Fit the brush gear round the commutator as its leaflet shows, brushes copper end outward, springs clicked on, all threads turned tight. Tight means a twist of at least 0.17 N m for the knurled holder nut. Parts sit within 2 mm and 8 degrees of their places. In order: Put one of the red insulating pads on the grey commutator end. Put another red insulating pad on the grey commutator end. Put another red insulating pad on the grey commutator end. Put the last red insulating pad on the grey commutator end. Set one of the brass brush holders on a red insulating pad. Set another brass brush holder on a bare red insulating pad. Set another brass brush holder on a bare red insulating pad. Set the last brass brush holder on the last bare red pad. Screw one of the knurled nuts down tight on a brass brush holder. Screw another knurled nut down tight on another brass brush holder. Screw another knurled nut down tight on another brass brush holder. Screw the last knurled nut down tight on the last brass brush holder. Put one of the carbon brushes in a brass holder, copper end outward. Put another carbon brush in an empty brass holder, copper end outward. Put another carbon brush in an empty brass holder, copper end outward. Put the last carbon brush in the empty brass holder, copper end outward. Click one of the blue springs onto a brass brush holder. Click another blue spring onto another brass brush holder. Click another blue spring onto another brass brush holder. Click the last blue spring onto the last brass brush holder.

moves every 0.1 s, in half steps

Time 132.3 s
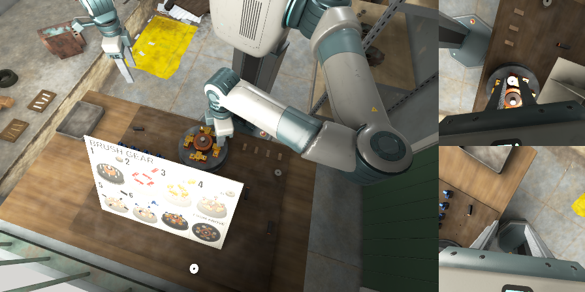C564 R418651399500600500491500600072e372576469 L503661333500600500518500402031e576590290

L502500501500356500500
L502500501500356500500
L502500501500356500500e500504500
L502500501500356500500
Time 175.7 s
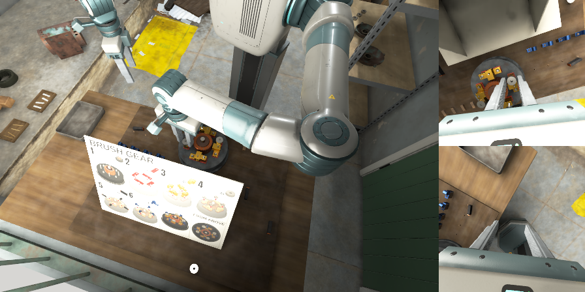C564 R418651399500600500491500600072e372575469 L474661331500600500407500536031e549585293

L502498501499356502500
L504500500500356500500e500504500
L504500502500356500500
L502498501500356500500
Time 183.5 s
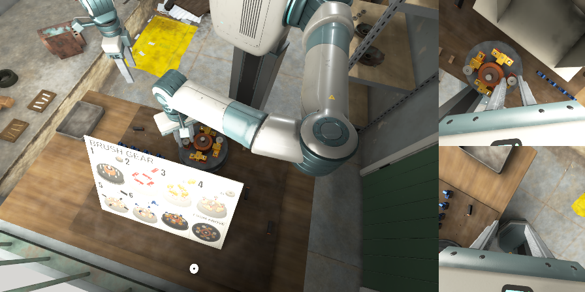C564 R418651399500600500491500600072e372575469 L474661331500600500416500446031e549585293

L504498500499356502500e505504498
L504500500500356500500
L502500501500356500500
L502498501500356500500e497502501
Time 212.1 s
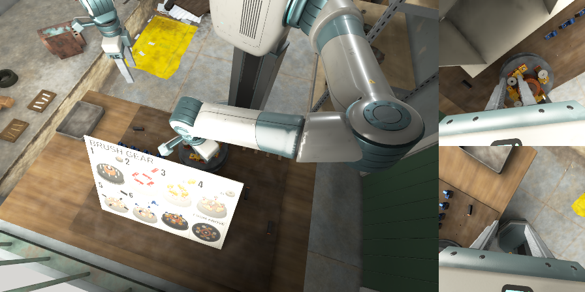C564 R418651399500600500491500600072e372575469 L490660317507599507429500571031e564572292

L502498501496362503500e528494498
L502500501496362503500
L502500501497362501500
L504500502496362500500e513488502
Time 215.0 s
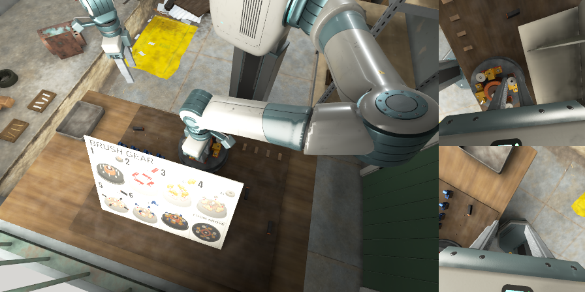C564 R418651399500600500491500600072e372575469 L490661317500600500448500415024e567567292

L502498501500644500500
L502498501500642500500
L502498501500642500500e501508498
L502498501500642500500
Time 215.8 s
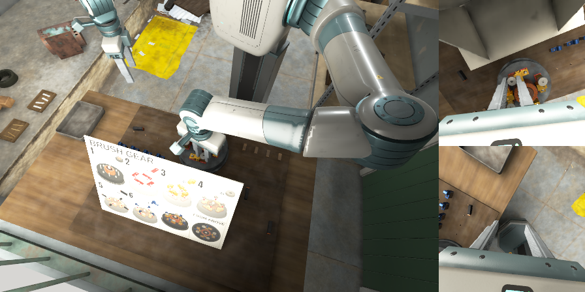C564 R418651399500600500491500600072e372575469 L490661317500600500419500559024e567569292

L502498501500644500500
L502498501500644500500
L502498501500636500500e498506499
L502498501499596502500
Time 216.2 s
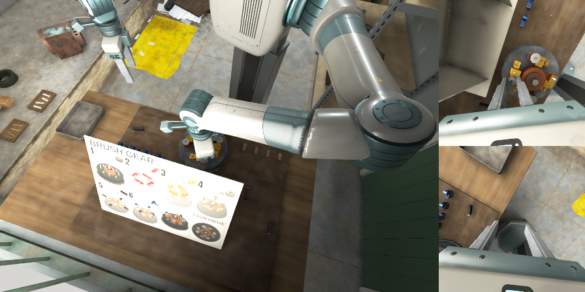C564 R418651399500600500491500600072e372575469 L490661317500600500489500599024e567570291

L502498501499552502500
hold
hold
hold
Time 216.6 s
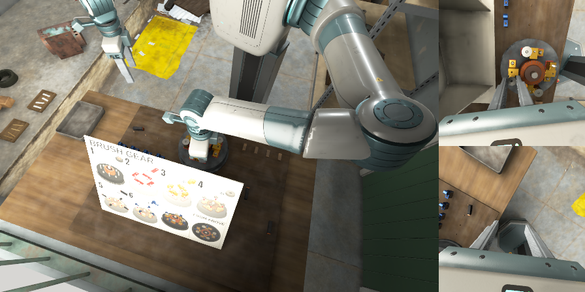C564 R418651399500600500491500600072e372575469 L490661317500600500511500599024e568570291

L502498501500500500500
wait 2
L502498501500454500510
L502498501500408500507e497496501
L502498501500372500500
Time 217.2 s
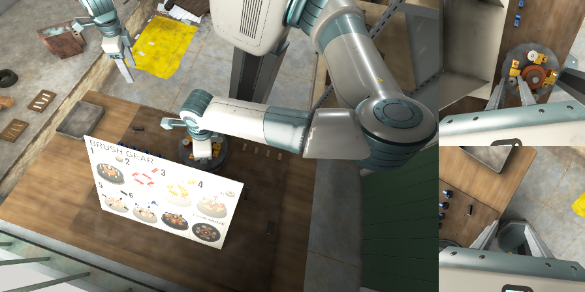C564 R418651399500600500491500600072e372575469 L490661317500600500490500600031e568570291

L502498501500362500500
L502498501500358500500e496498500
L504498502500356500500
L504498502500356500500e497492501
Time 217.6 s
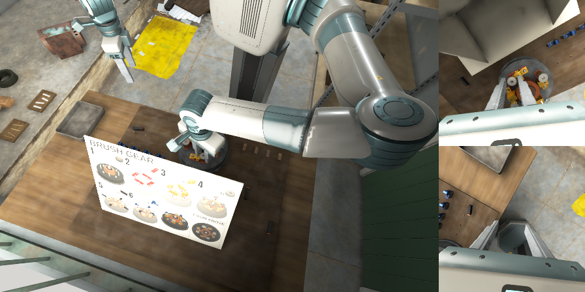C564 R418651399500600500491500600072e372575469 L490661317500600500415500553031e567569292

L502498501500356500500
L502498501499358502500e496490503
L502500501500358500500
L503500504502358501500
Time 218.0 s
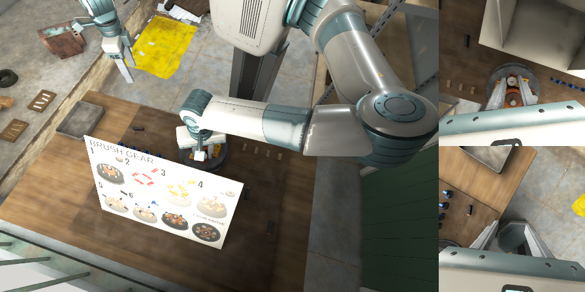C564 R418651399500600500491500600072e372576469 L490661317500600500401500484031e567568292

L502498501502356501500e497494501
L502498501499356502500
L502498501500356500500
L501498503500358500500e495494502
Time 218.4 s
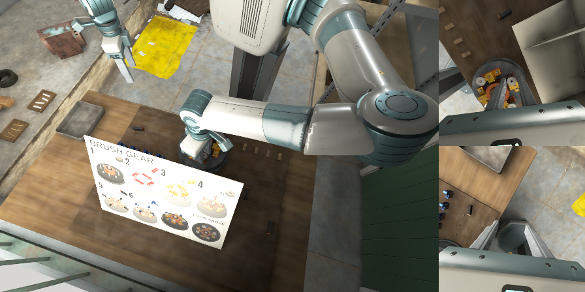C564 R418651399500600500491500600072e372575469 L490661317500600500446500416031e567567292

L502498501500358500500
L502498501500358500500
L502498501500356500500e495492502
L502498501500356500500
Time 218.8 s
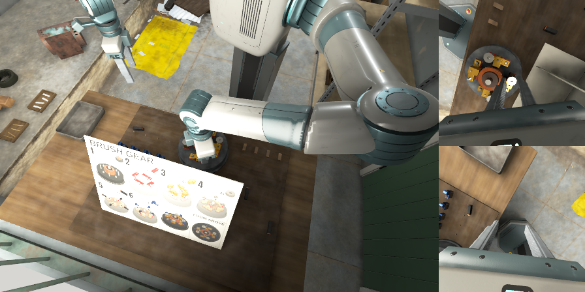C564 R418651399500600500491500600072e372576469 L490661317500600500535500406031e566565292

L502498501500364500500
L504498502500404500500
L504498502500448500500
hold
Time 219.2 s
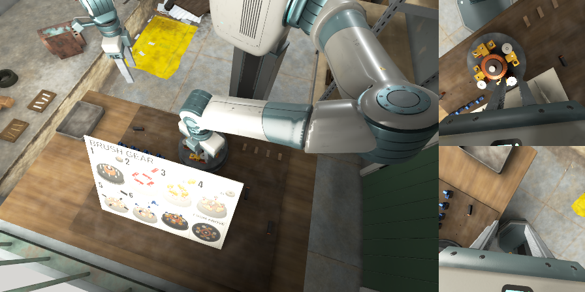C564 R418651399500600500491500600072e372575469 L490661317500600501577500437031e566565293

hold
hold
hold
L502500501499546502469e495496502
L502500501499592502500
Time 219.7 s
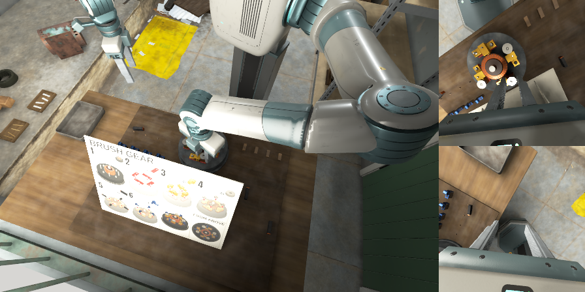C564 R418651399500600500491500600072e372575469 L490661317500600500575500434029e566564293

L502498501499628502500
L502498501500640500500
L502498501500642500500e499512497
L502498501500644500500
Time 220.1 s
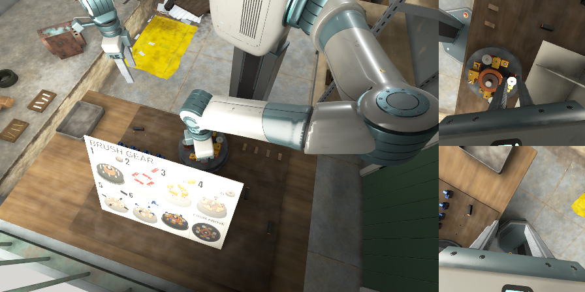C564 R418651399500600500491500600072e372575469 L490661317500600500508500400023e566566292

L502498501499644502500
L502498501499644502500e498512499
L502498501500644500500
L502498501500644500500e498506499
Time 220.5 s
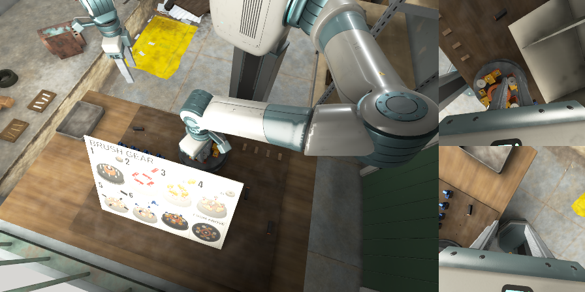C564 R418651399500600500491500600072e372575469 L490661317500600500431500427023e567567292

L502498501500644500500
L502498501499644502500
L502498501499644502500e498508499
L502498501499644502500
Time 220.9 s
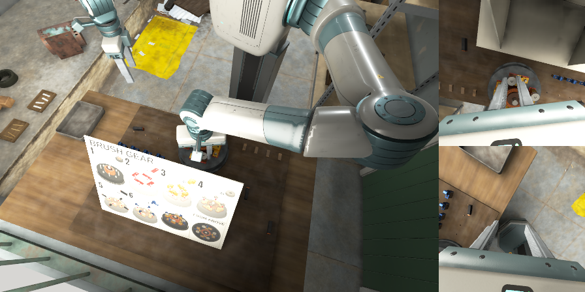C564 R418651399500600500491500600072e372575469 L490661317500600500400500502023e567569292

L502498501500644500500
L502498501500644500500e498506499
L502498501499644502500
L502498501499644502500
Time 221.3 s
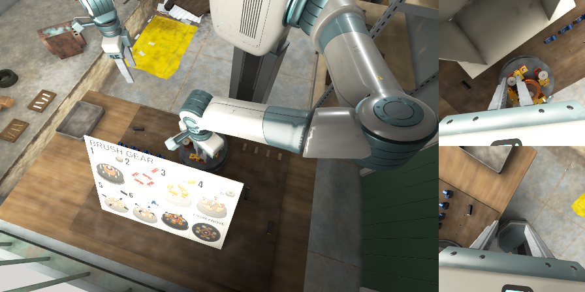C564 R418651399500600500491500600072e372575469 L490661317500600500427500568023e567569292

L502498501499642502500e500504500
L502498501500636500500
L502498501500598500500
hold
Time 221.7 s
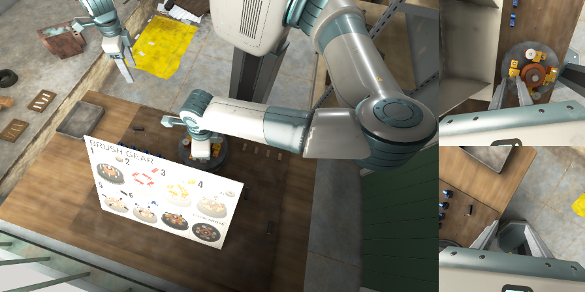C564 R418651399500600500491500600072e372576469 L490661317500600500505500600023e567570292

hold
hold
hold
hold
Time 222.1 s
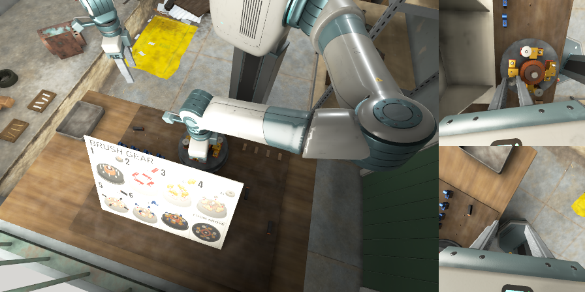C564 R418651399500600500491500600072e372576469 L490661317500600500513500599023e567570291

L502498501500454500510
L502498501500408500508
L502498501500372500500e497494501
L504498502500362500500
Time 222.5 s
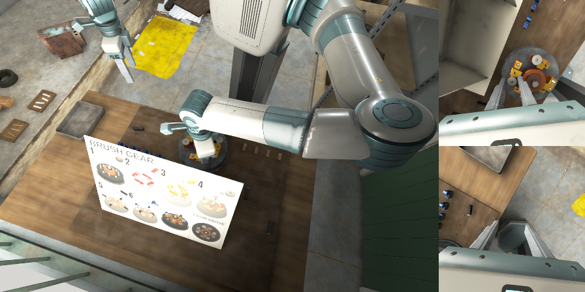C564 R418651399500600500491500600072e372576469 L490661317500600500463500593031e567570292

L504498502500358500500
L504498502500358500500e497494501
L502498501500356500500
L502498501499356502500
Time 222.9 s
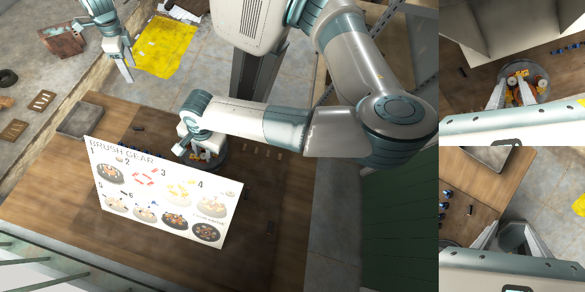C564 R418651399500600500491500600072e372576469 L490661317500600500407500536031e567569292

L501498503499356502500e497494501
L502498501500358500500
L502498501502358501500
L502498501502356501500e497494501
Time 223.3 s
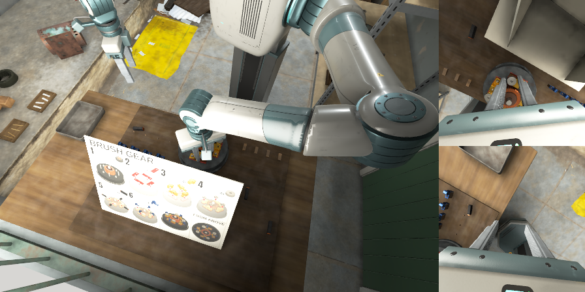C564 R418651399500600500491500600072e372575469 L490661317500600500406500465031e567568292

L502500501500356500500
L502498501500356500500
L502498501500358500500e495492502
L502498501499358502500
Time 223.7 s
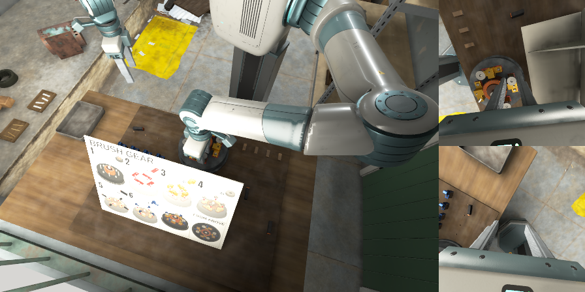C564 R418651399500600500491500600072e372575469 L490661317500600500463500407031e567567292

L504498502500358500500
L503500504500356500500e495492502
L502498501500356500500
L502498501500364500500
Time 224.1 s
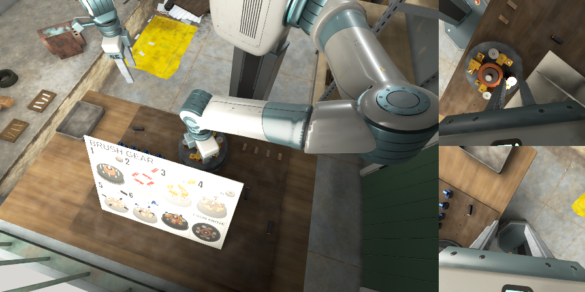C564 R418651399500600500491500600072e372575469 L490661317500600500553500415031e566565292

L502498501500404500500
L502498501500448500500
hold
hold
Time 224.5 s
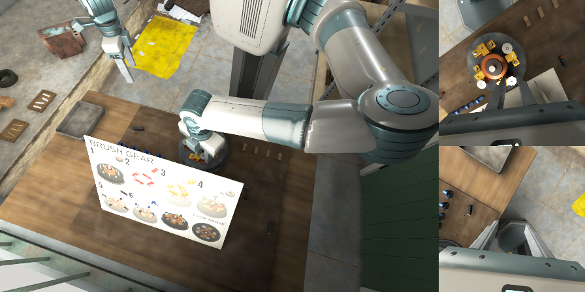C564 R418651399500600500491500600072e372575469 L490661317500600500577500436031e566564293

hold
hold
L504498502500546500469e497500501
L504498502499592502500
L502500501499628502500
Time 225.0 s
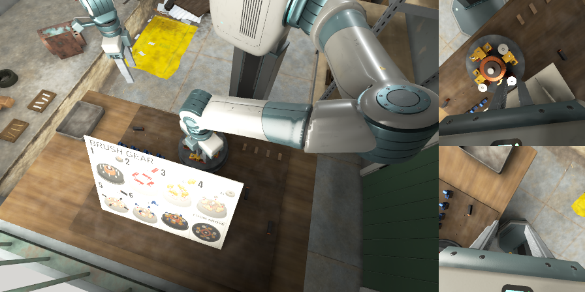C564 R418651399500600500491500600072e372575469 L490661317500600500562500422023e566564293

L502498501500640500500e499512497
L502498501500642500500
L502498501500644500500e498504499
L502498501500644500500
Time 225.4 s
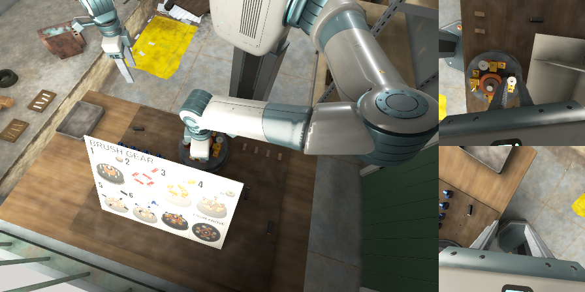C564 R418651399500600500491500600072e372575469 L490661317500600500486500401023e567566292

L502498501500644500500
L502498501500642500500e499512497
L502498501500642500500
L502498501500642500500e501506498
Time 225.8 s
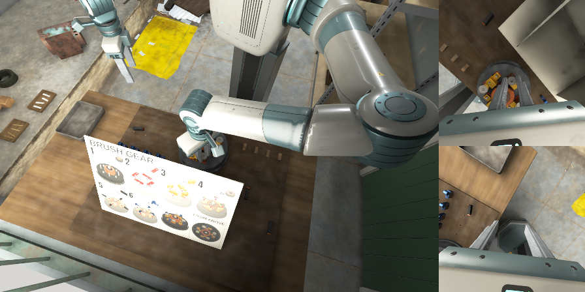C564 R418651399500600500491500600072e372575469 L490661317500600500417500444023e567567292

L502498501499644502500
L502498501499644502500
L502498501499644502500e503504499
L502498501500644500500
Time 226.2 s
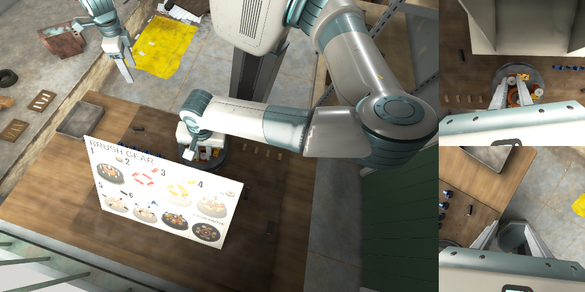C564 R418651399500600500491500600072e372575469 L490661317500600500401500513023e567569292

L502498501500644500500
L502498501500644500500
L502498501500642500500e501506498
L502498501500642500500
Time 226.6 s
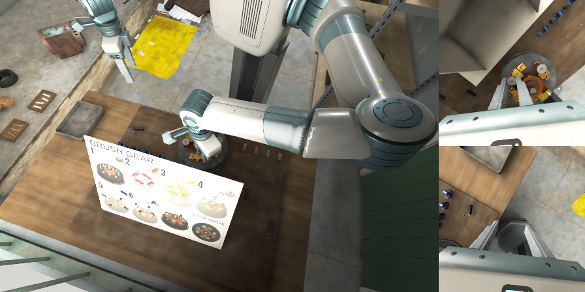C564 R418651399500600500491500600072e372576469 L490661317500600500452500587023e567570292

L502498501500636500500
L502498501500598500500
hold
hold
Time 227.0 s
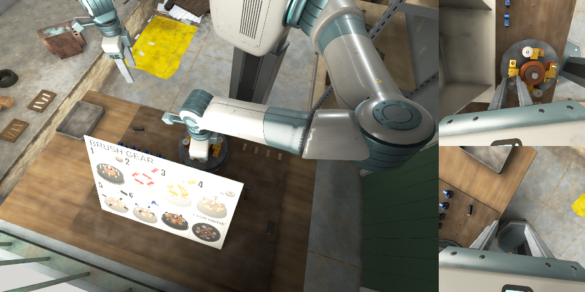C564 R418651399500600500491500600072e372575469 L490661317500600500511500599023e568571291

hold
hold
hold
L502498501499456502510e497494501
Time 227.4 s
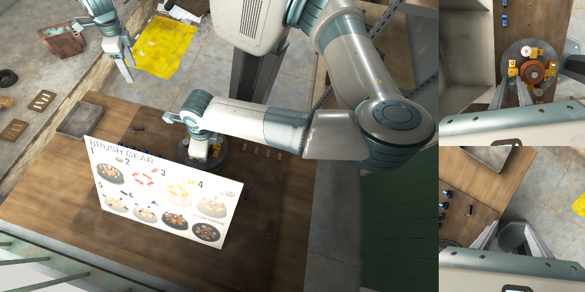C564 R418651399500600500491500600072e372575469 L490661317500600500513500599023e568571291

L502498501499408502508
L502498501500372500500
L502500501500360500500e495492502
L502498501502358501500
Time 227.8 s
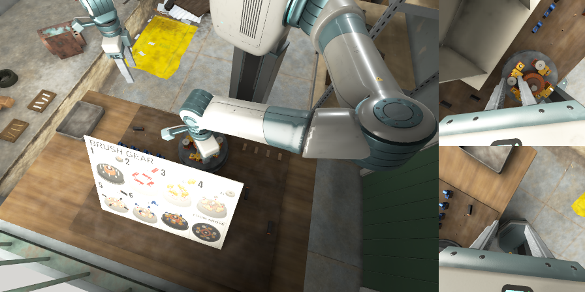C564 R418651399500600500491500600072e372575469 L490661317500600500454500589031e567570291

L502498501500358500500
L502498501502358501500e497496501
L504500502500356500500
L504500502500356500500
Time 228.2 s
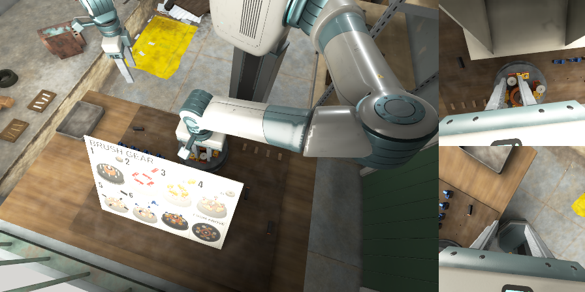C564 R418651399500600500491500600072e372575469 L490661317500600500401500516031e567568292

L504498502500356500500e497494501
L502498501500358500500
L502498501500358500500
L501498503500358500500e497492501
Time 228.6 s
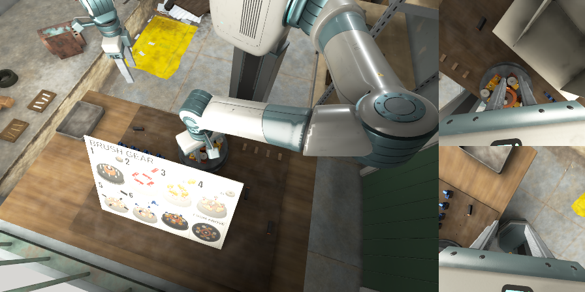C564 R418651399500600500491500600072e372575469 L490661317500600500421500438031e567568292

L502498501499356502500
L502498501499356502500
L502500501499356502500e497494501
L502500501500358500500
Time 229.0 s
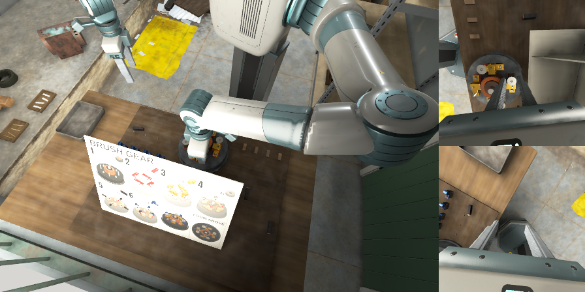C564 R418651399500600500491500600072e372575469 L490661317500600500493500400031e567566292

L502498501500358500500
L502498501500358500500e495492502
L502498501500364500500
L502498501500402500500
